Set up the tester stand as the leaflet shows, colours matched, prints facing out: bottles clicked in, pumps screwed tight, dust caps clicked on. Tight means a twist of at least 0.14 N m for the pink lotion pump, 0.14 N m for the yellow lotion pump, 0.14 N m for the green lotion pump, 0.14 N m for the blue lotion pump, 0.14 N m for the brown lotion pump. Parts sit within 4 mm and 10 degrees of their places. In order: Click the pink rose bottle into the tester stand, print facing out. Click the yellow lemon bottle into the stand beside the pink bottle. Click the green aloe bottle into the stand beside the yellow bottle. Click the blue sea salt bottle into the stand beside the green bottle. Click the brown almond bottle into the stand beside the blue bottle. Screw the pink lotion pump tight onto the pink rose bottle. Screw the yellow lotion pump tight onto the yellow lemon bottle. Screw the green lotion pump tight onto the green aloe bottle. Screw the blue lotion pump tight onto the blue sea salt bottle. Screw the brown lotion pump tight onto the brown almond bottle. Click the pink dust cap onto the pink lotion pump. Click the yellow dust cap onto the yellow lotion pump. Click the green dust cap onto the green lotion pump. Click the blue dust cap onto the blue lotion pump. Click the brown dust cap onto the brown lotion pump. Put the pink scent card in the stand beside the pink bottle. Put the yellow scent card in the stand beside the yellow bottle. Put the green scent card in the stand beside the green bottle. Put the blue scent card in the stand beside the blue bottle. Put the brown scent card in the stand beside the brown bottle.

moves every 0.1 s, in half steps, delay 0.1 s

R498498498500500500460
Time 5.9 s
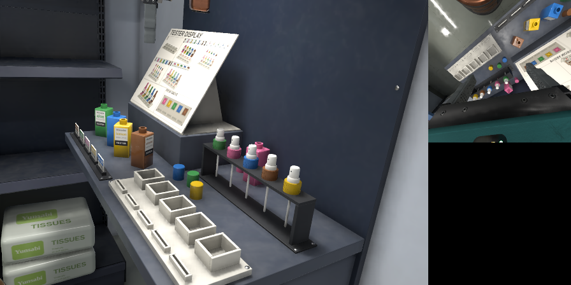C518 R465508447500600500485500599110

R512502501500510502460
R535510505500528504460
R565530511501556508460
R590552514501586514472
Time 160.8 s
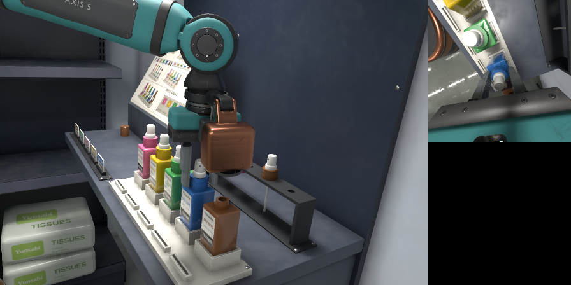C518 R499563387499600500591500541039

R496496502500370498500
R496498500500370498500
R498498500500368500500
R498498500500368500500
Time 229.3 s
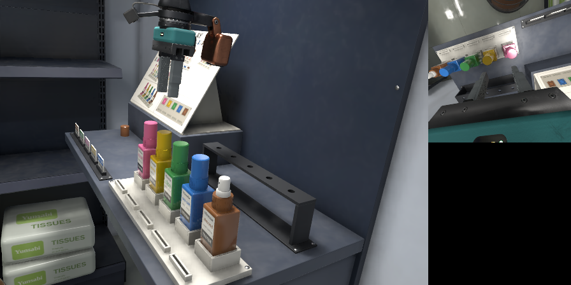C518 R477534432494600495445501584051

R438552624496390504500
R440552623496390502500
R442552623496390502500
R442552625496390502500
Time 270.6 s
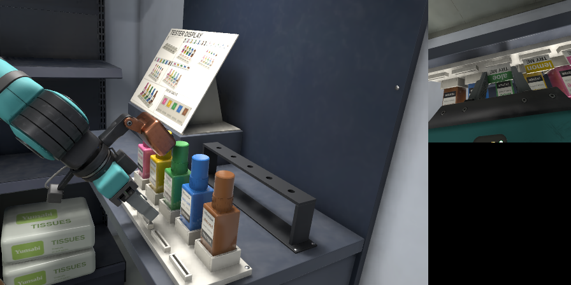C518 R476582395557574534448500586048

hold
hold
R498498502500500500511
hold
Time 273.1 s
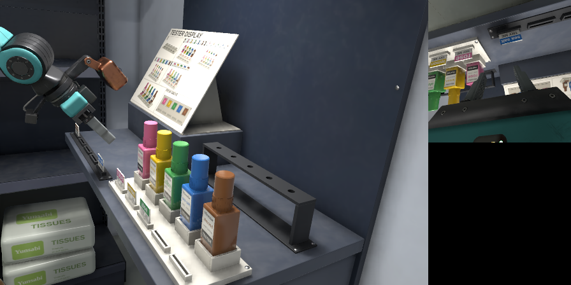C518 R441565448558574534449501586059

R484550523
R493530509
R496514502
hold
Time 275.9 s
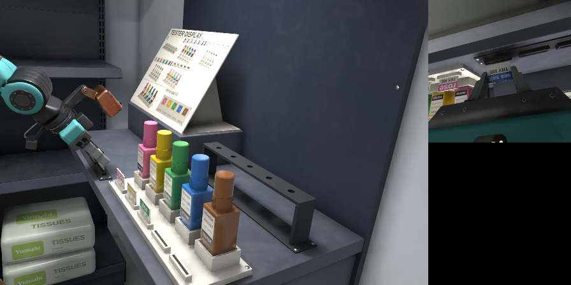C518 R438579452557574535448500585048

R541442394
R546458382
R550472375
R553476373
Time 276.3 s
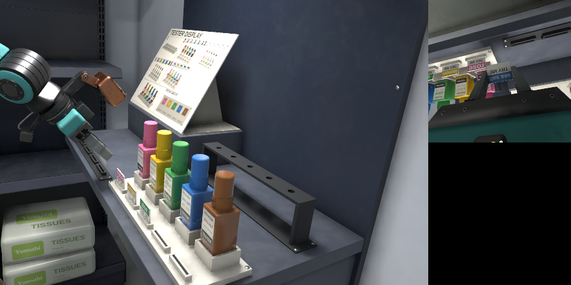C518 R444571435557574536448499585048

R559478373
R566478374
R572480379
R578480383
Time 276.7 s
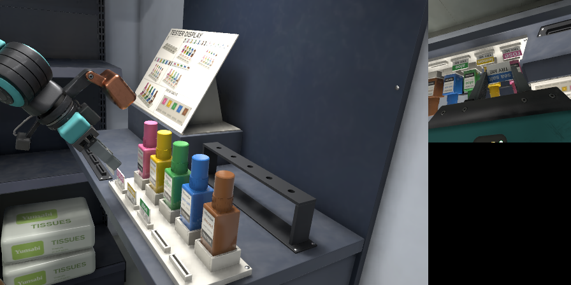C518 R455567413557574536448499585048

R587480388
R591484392
R594502398
R592522406
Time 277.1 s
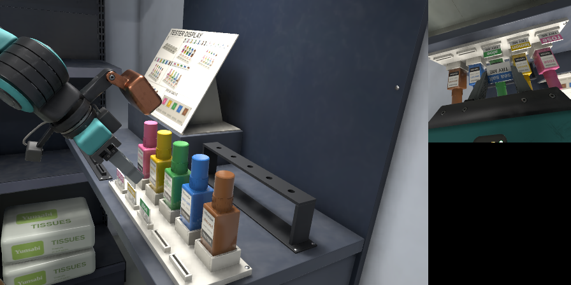C518 R473564390557574535448499585048

R578550427
R558570451
R532570473
R515556489
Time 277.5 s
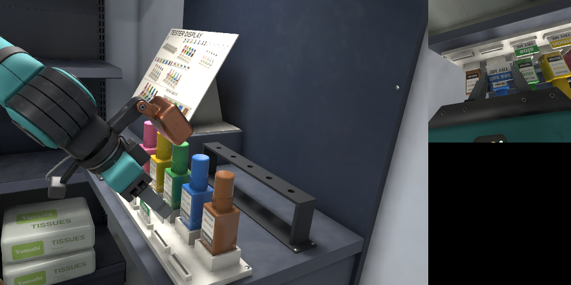C518 R484573380557574535448499585048

R504532498
hold
hold
hold
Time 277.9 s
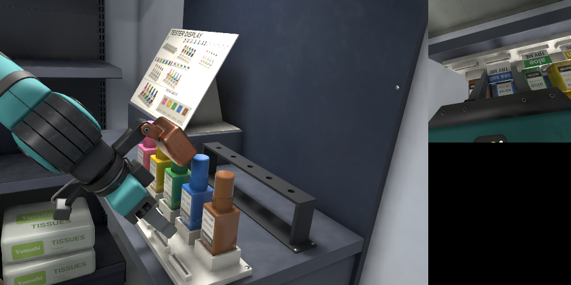C518 R486579379557574535448500585048

hold
hold
hold
R498496504
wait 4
R496502500
R496506500
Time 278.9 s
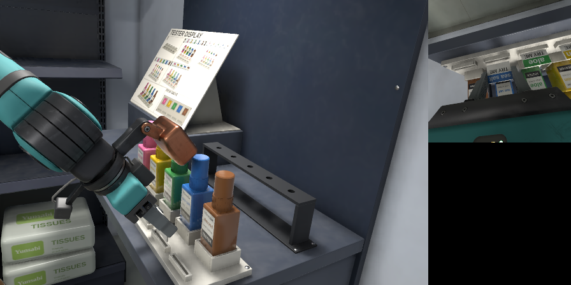C518 R486579380557574535448500585048

R498508500
R498508500
R498508502
R498508502
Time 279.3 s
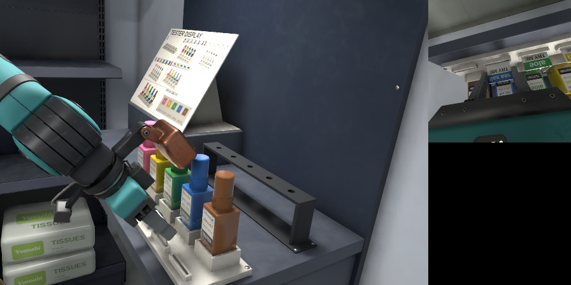C518 R486581379557574535448500585048

R498508502
R498510500
hold
hold
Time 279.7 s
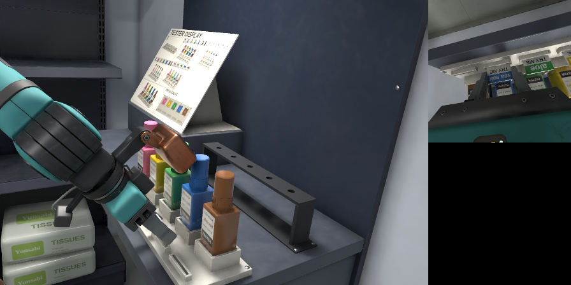C518 R486583380557574535448500585048

hold
R498498502500500500511
hold
hold
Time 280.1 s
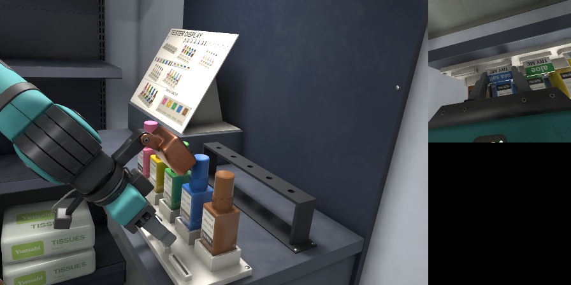C518 R485583379557574535448500585059

hold
hold
hold
R498468500
R496438502
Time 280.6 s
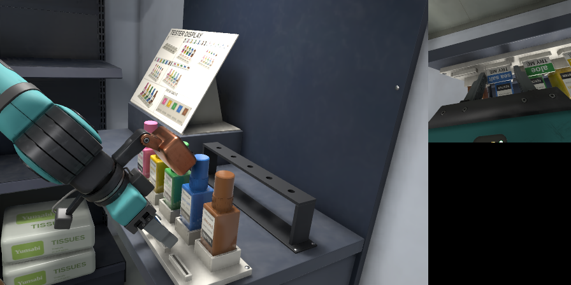C518 R486583380557574535448500585059

R493396509
R486374521
R468372549
R450392576
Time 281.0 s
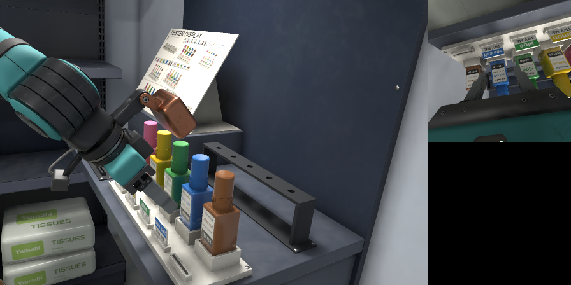C518 R483563383557575535448500586059

R433432604
R422470619
R416498628
R416510628
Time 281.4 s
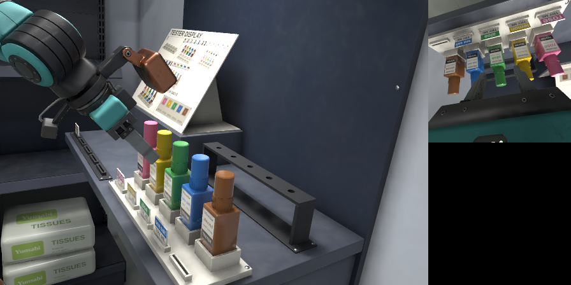C518 R471555403557575534448500586059

R417516630
R417518630
R415518630
R414518628
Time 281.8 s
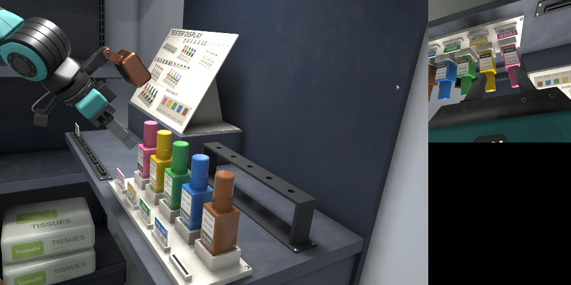C518 R458557423557575534449500586059

R418518623
R422518621
R424516617
R425514615
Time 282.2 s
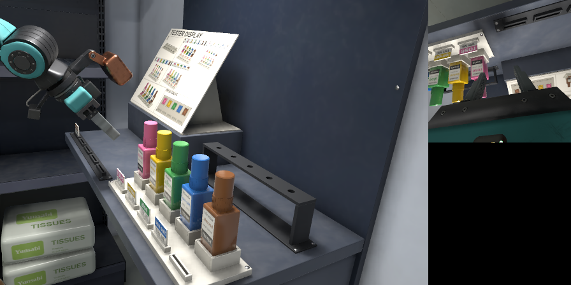C518 R444561445557575534449501586059

R425516613
R429516610
R429516610
R429516610
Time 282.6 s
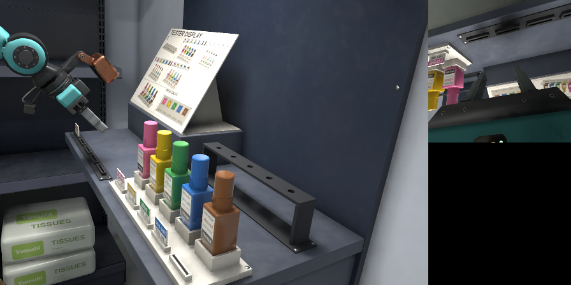C518 R430564468558574534449501586059

R429514610
R429514612
R427516615
R424518621
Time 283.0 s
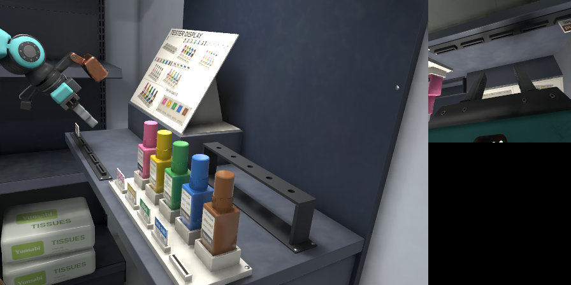C518 R417567487558574534449500586059

R420520627
R420522625
R424524619
R436526598
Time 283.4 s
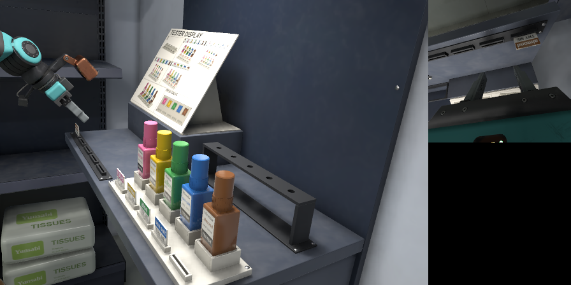C518 R404571509558574534448500586059

R454526572
R471522543
hold
hold
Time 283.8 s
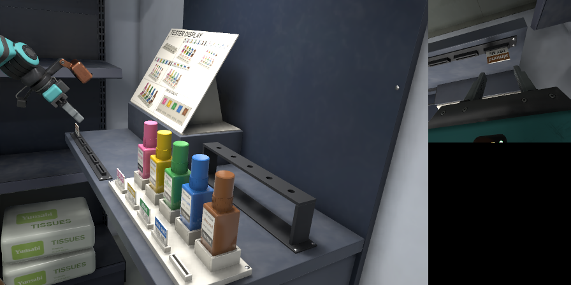C518 R397575519557574535448500586059

R498500500500500500500
hold
hold
hold
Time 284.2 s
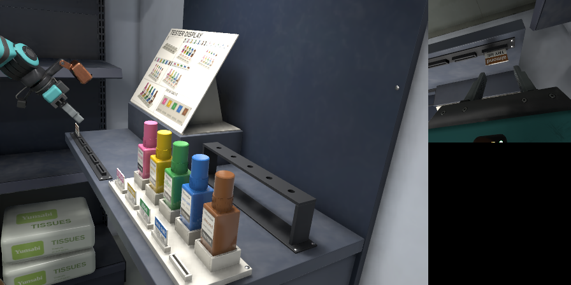C518 R397575519557574535448500586059

hold
hold
R500498496
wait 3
R498520498
R498542498
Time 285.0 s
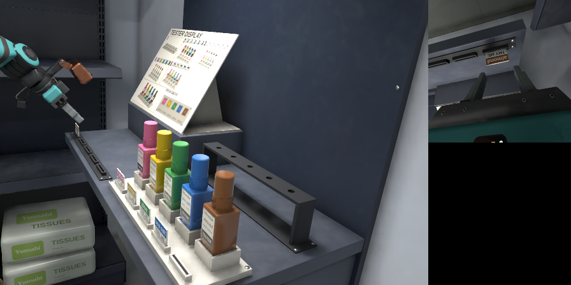C518 R398575519557574535448500586059

R498554498
R498548498
R498530498
hold
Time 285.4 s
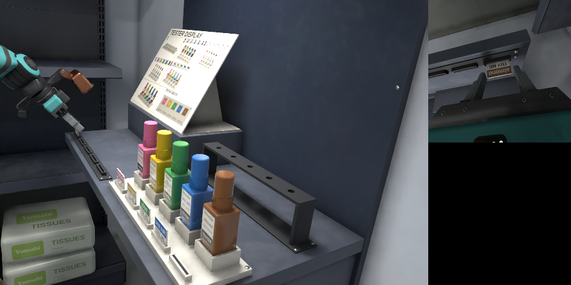C518 R397583519557574534448500586059

hold
hold
R498498498500500500460
R498498498500500500460
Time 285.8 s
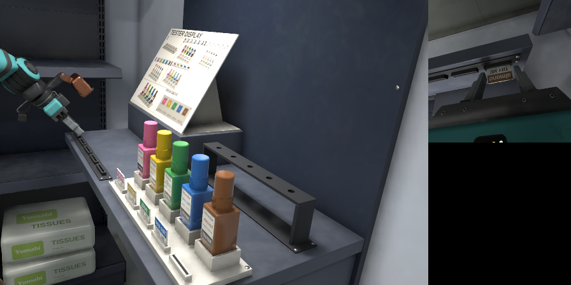C518 R397585519557574535448500586059

R498498498500500500460
R500498498500500500490
R500498498500500500490
R500498498500500500490
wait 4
R500468498
R503440490
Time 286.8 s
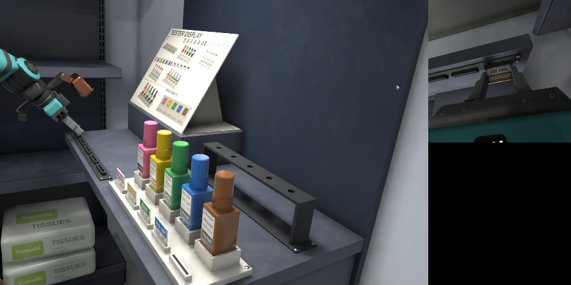C518 R398585519557574534448500586048

R521414462
R542410428
R562430398
R572454381
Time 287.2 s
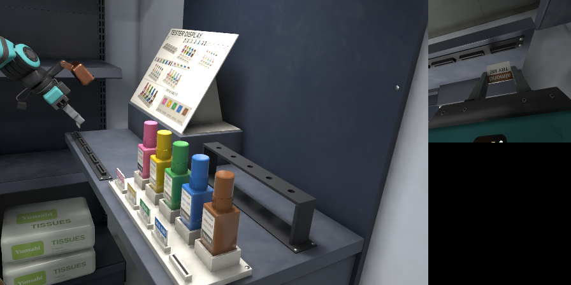C518 R401573513557575535448500585048

R578476375
R576486375
R574490379
R570494384
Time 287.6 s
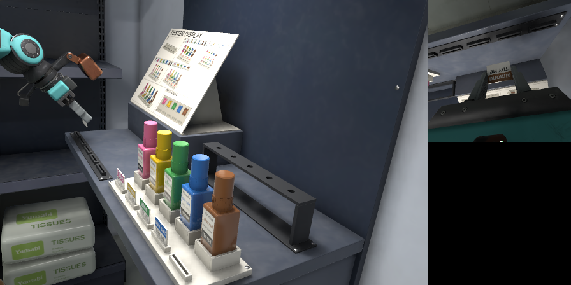C518 R414567492556575535448499585048

R569494388
R569494390
R569492390
R569492390
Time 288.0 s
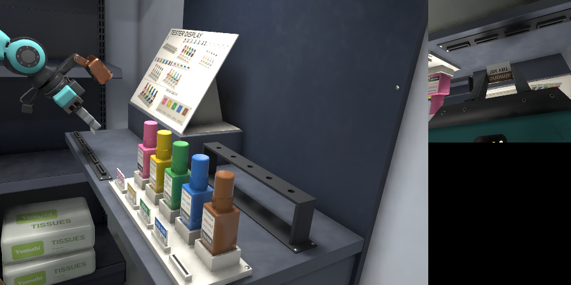C518 R429566469557574535448499585048

R569494388
R571494388
R571494386
R574494383
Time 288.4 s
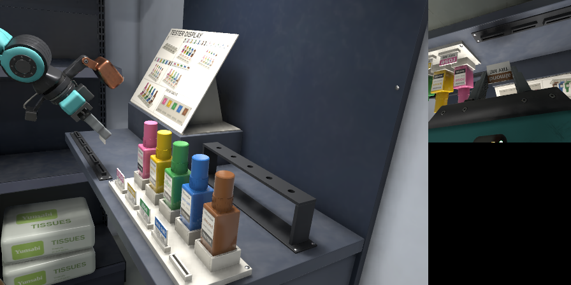C518 R439565452557574535448499585048

R578494377
R581494371
R583496367
R583494367
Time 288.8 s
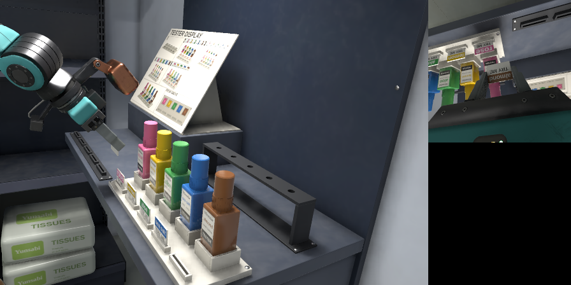C518 R453564431557574535448500585048

R583494367
R583494367
R583494367
R583494367
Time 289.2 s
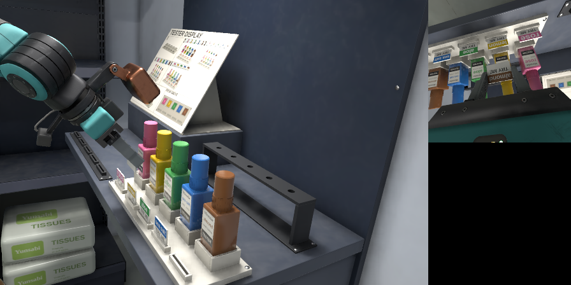C518 R468562407557574535448500585048

R583494367500500500500
R583500369
R581516371
R574538383
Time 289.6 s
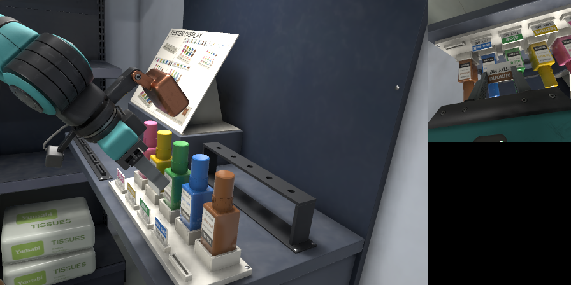C518 R485562380557574535448499585048

R558568407
R541582436
R521578466
R507556485
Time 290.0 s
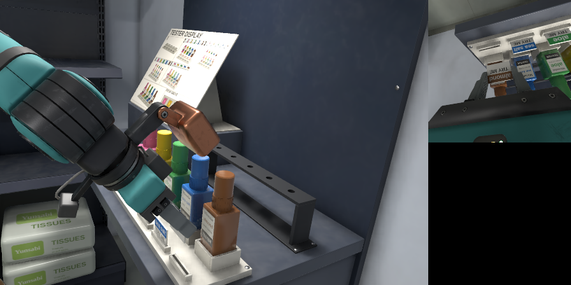C518 R494572365557574536448499585048

R500528496
hold
hold
hold
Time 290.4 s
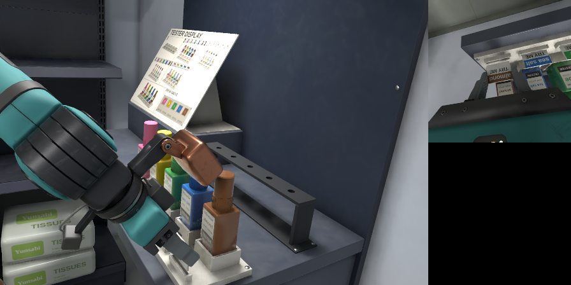C518 R495579363557574535448500585048

hold
hold
R496496504
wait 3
R498498502
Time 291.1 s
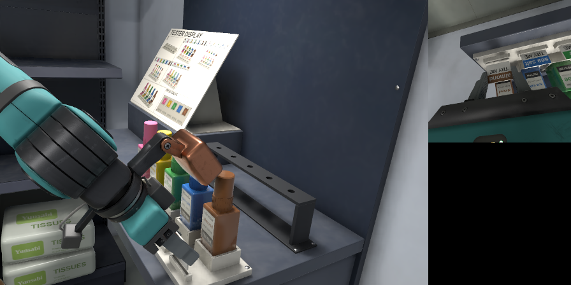C518 R495579363557574535448500585048

R498500502
R498504502
R498506502
R498508502
R498508502
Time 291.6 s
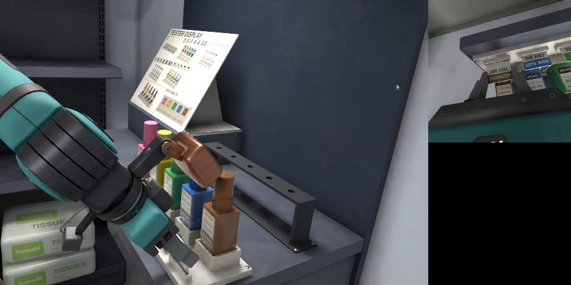C518 R495581363557574535448500585048

R498508500
R498510500
R498512502
R498506502
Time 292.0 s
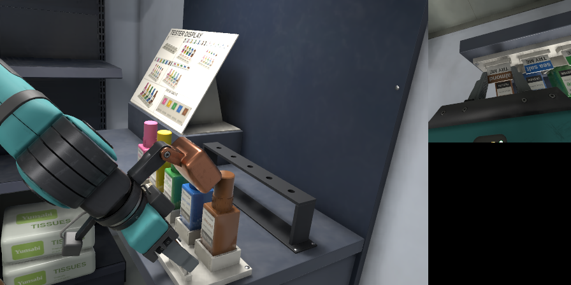C518 R495583363557574535448499585048

hold
hold
hold
R498498502500500500511
hold
